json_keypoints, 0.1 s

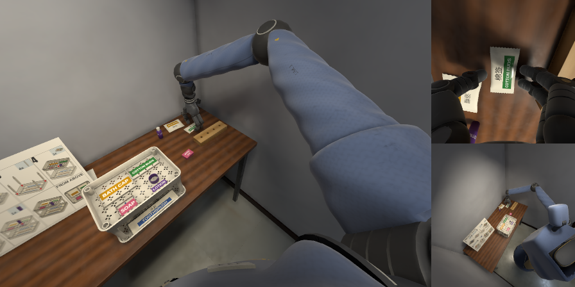R 951 -94 23, 2 1 -100, -84 -54 -2, 63, tips 0 -43 170, 15 42 171, -15 42 171. Base. Head -15 47. Camera 138 -24 709, 66 -18 -73, -27 -96 0
{"arm": {"points": [948.6, -94.8, 143.1, 985.9, -71.2, 24.1, 916.2, -116.0, 22.2], "thumb": [0.0, -43.4, 170.0], "index": [15.2, 41.9, 171.3], "middle": [-15.2, 42.2, 171.1]}, "base": [0.0, 0.0, 0.000], "head": [-0.269, 0.813]}

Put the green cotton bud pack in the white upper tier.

{"arm": {"points": [949.8, -94.7, 132.5, 981.2, -74.7, 12.5, 918.5, -115.0, 12.5], "thumb": [0.0, -38.4, 162.0], "index": [15.2, 36.9, 164.3], "middle": [-15.2, 37.2, 164.1]}, "head": [-0.268, 0.814]}
